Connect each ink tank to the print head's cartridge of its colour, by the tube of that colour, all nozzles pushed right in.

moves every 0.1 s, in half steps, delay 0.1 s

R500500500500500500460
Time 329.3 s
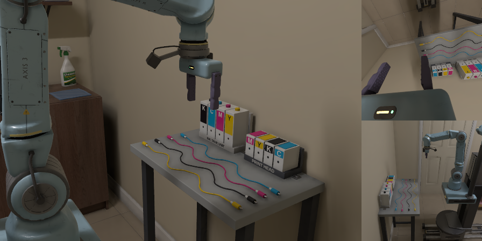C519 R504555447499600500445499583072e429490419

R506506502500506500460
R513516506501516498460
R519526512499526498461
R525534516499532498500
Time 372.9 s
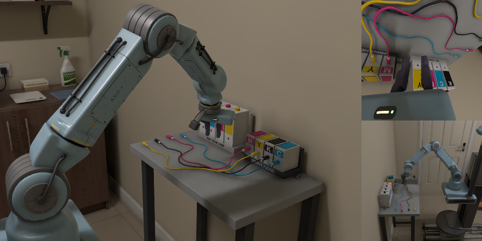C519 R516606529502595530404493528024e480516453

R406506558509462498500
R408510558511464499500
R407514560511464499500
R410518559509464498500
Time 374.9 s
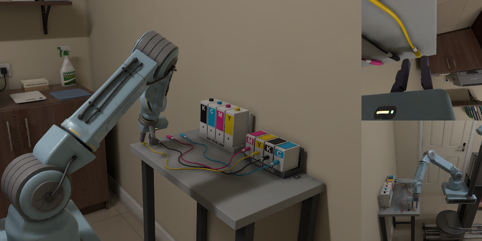C519 R462627563474588539416500445024e483535477

R498516501
R500512500
hold
hold
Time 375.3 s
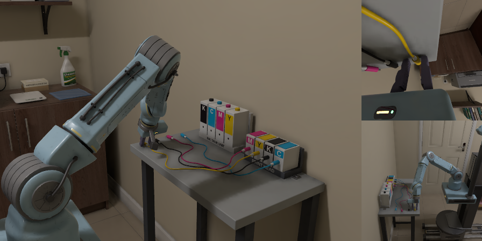C519 R462630563474588539416500445024e483537478

R500502500500500500476
hold
hold
hold
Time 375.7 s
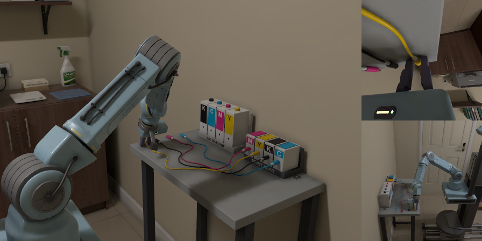C519 R462630563474588539417500445012e483537478

hold
hold
hold
R502496501
R502488499
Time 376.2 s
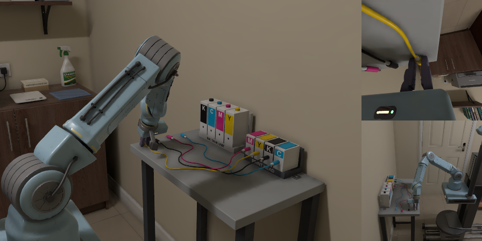C519 R462630563474588539417500445011e483537478

R509476498500508500500
R516466496500518500500
R524462495500526500500
R533462493500530500500
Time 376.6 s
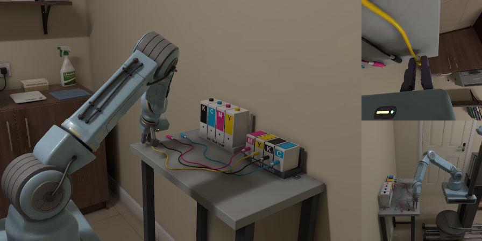C519 R465624562478588541412500453011e480531475

R540464493500534500500
R545466490500536500500
R551468488500538500500
R556474485500538500500
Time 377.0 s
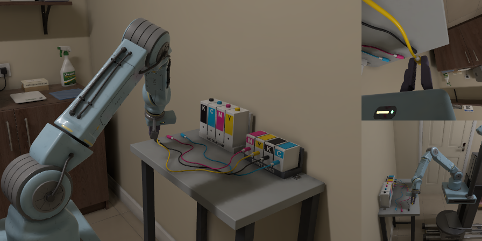C519 R472618561488588545403500474011e476525472

R560480486500538500500
R565486486500538500500
R567490484500536500500
R570494483501536498500
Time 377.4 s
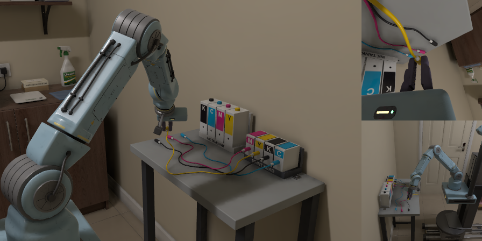C519 R486613558501588547400500504011e471520470

R570498483501538498500
R570502483500538500500
R570506481500538500500
R568508480500538500500
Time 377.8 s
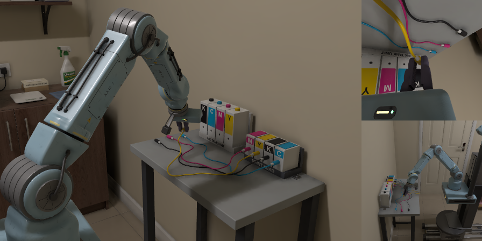C519 R503613553516588544406500535011e468519471

R563510483500536500500
R561510484498536499500
R559512484498538499500
R552512486500538500500
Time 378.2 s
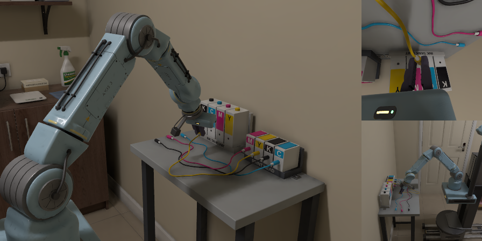C519 R517615550528588537420500560011e467522477

R548512487501536498500
R541512489501532498500e495518524
R532512491500528500500e498518520
R528508491500522500500
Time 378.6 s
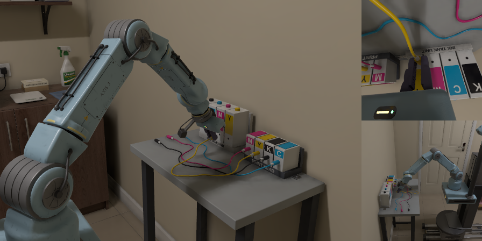C519 R527618547537588529439500579011e465526482

R511504497500512500500
hold
hold
R507504504
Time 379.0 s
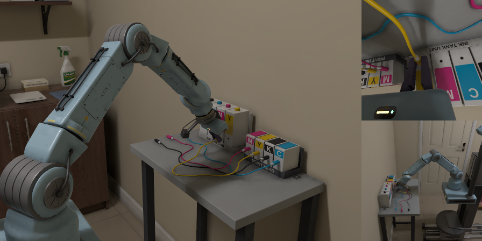C519 R530618546539588526445500584011e465527483

R517508507500502500500
R520508510
R518504509
R514502508
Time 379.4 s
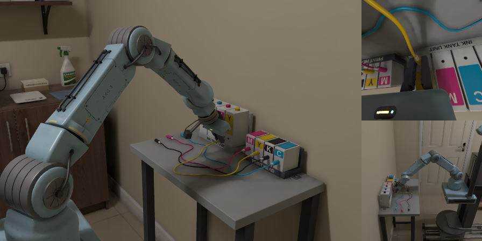C519 R533620548540588525446500584011e467530485

R512500508
R512500510
R512502508
R514502508
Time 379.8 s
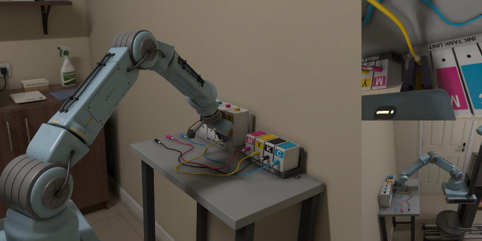C519 R536620550539588525446500584011e469532486

R516502509
R518502509
R519502512
R516502509
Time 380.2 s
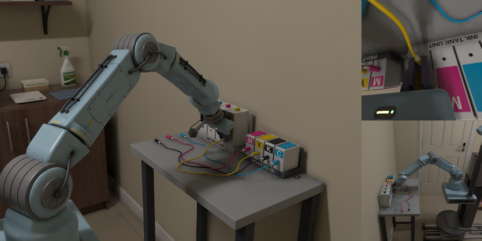C519 R537620551539589525446500584011e470534486

hold
R511502505
R506502502
R502502501
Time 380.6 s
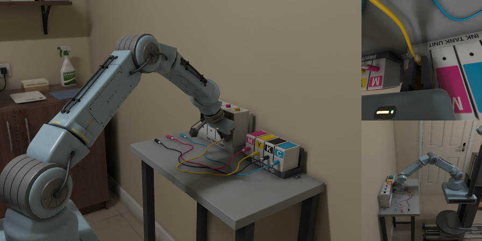C519 R537620551539589525446500584011e470534486

R499502498
hold
hold
R499500498500500500513
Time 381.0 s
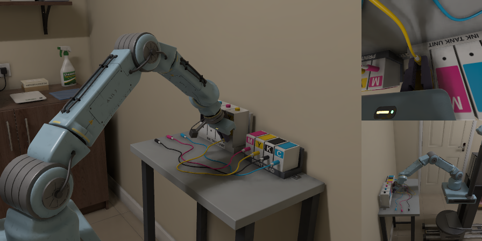C519 R537620551540588526446500584011e470533486

hold
hold
hold
hold
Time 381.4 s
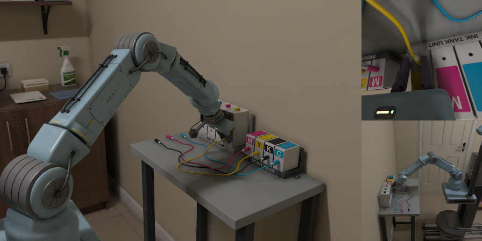C519 R537620551539588526446500584024e470533486

R498498499
R496492499
R492480498
R487470496
R480466496500494500500
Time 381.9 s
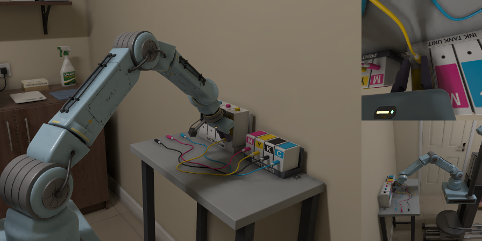C519 R536617550540588526446500584024e468530484

R475468499498486499500
R471472506498478499500
R468478511500472500500
R466482515500468500500
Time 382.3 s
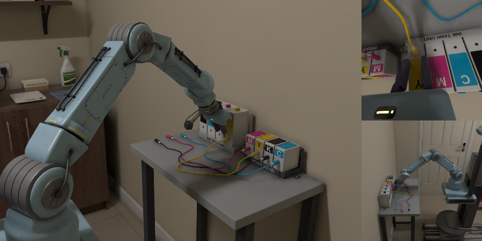C519 R530610551536588530436501576024e467525479

R465484519500466500500
R462490522499464502500
R462496524499464502500
R461498526500464500500
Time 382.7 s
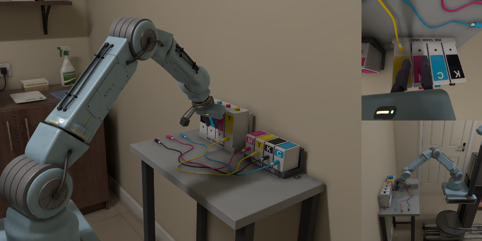C519 R523607555528588537420500559024e469523476

R459500527500462500500
R459502527500462500500
R458506529500462500500
R458508529500462500500
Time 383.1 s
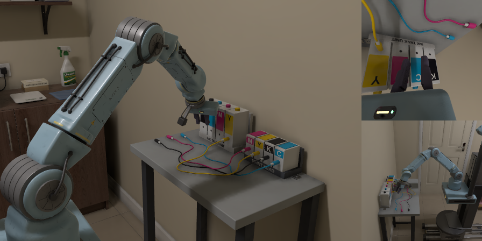C519 R514607561516588544406500534024e474524473

R460510530500464500500
R460514530500464500500
R457516531499462502500
R461518528499462502500
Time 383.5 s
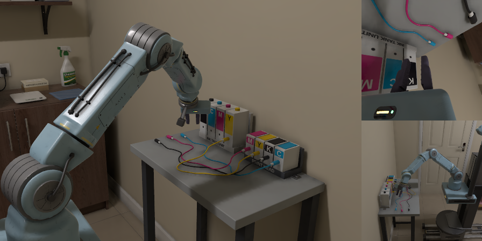C519 R505609567504588547400501506024e478529474

R463520527500462500500
R462524529502462501500
R465526527500464500500
R469528522500464500500
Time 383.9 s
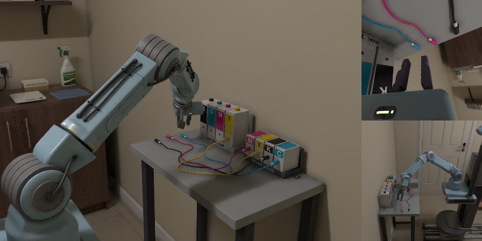C519 R495615574488588545404500473024e484539479

R469530520500464500500
R476530518500468500500
R478526517500472500500
R482522513500478500500
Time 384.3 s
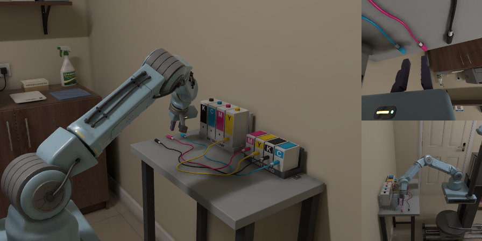C519 R489621579477588540414500449024e487548483

R486518511500484500500
R492510506500490500500
hold
hold
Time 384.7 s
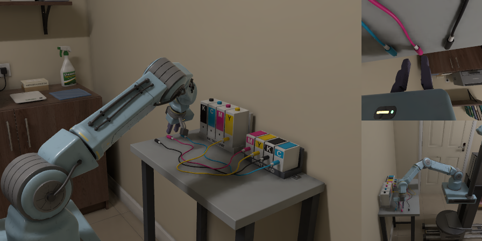C519 R486624580472588538420500440024e487552485

R498506499500494500500
R496512501500486500500
R496514501500484500500
R496512501500484500500
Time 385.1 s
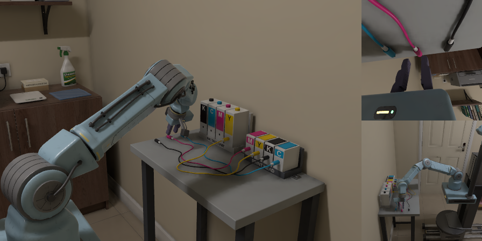C519 R486626581470588536424500435024e488555486

R496518501
R498522501500496500500
R500516500
R502510501
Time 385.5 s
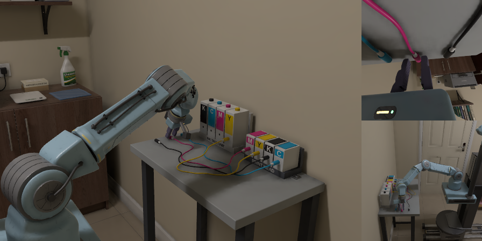C519 R485629581467588534428500430024e488558488

R500506500
hold
hold
R500502500500500500476
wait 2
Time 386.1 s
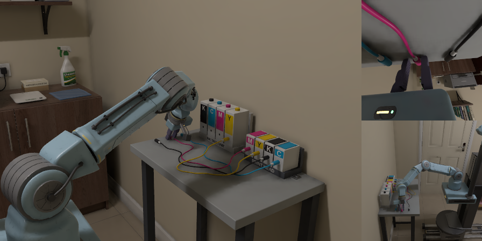C519 R485630581468588534428500430024e488558488

hold
hold
hold
hold
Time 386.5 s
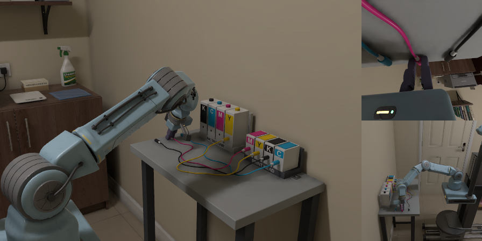C519 R485630581468588534428500430011e488558487

hold
hold
R500498500
R500490500500502500500
R505478497500510500500
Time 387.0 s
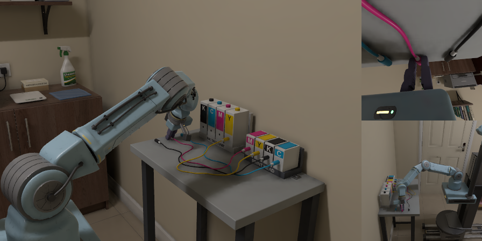C519 R485630581468588534428500430011e488557487

R510468495500520500500
R517466492500530500500
R521468492500534500500
R524470488500536500500
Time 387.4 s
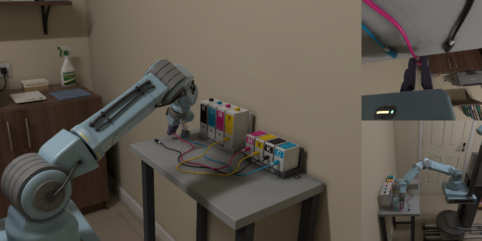C519 R488623579474588539417500444011e487549484

R525470486500536500500
R527472485500536500500
R532476484500538500500
R532480482500538500500
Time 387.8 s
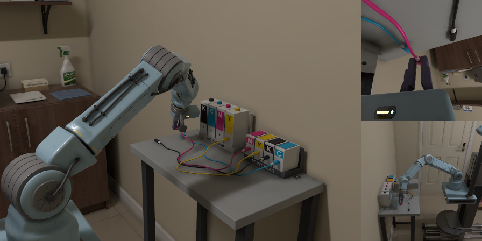C519 R494617576486588545405500470011e484540480

R533482480500536500500
R535486481500536500500
R537490482500538500500
R535496479500538500500
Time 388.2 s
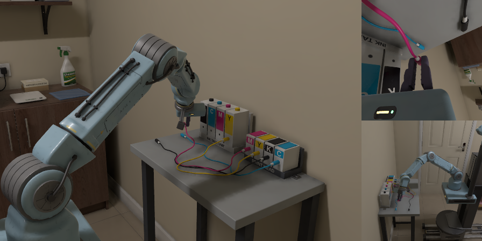C519 R502614572499588547400500498011e480533478

R535500479501536498500
R536502477500538500500
R535504479500538500500
R533508479500536500500
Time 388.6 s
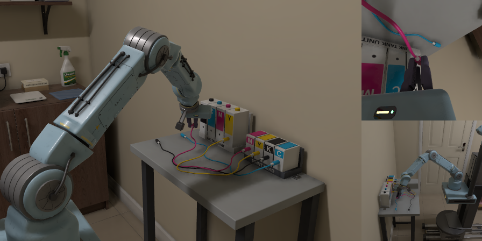C519 R509613568511588546403500524011e476530478

R533508480500536500500
R533508479500538500500
R531510480501538498500
R528510481500536500500
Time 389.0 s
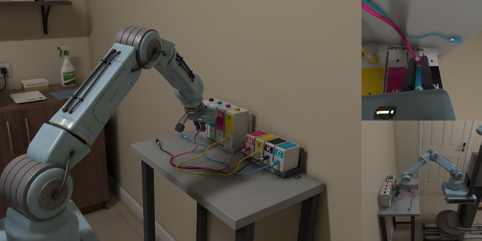C519 R517616563525588540416500554011e469529482

R526510483498536499500
R523510484498538499500
R518508487500536500500
R516506488500530500500
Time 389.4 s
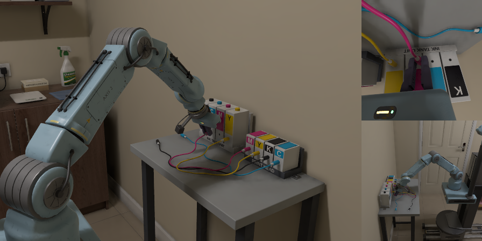C519 R523618559535588531434500575011e463531488

R513506491500524500500
R505504497500514500500
hold
R501498498
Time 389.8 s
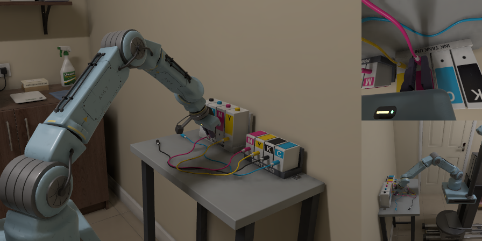C519 R525619558539588525446500584011e460532490

hold
hold
hold
R509504505
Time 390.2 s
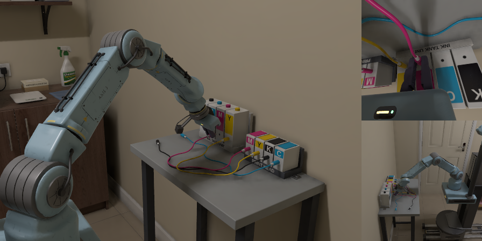C519 R525619557539588525446500584011e460532490

R516508509
R516508511
R512504510
R512502510
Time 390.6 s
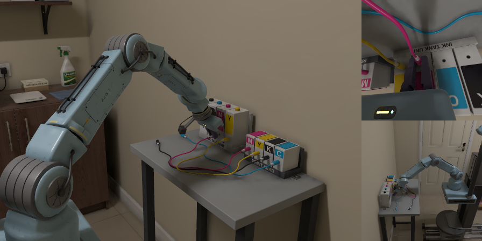C519 R528620559539588525446500584011e463535492

R512500508
R514500508
R518500509
R520502510
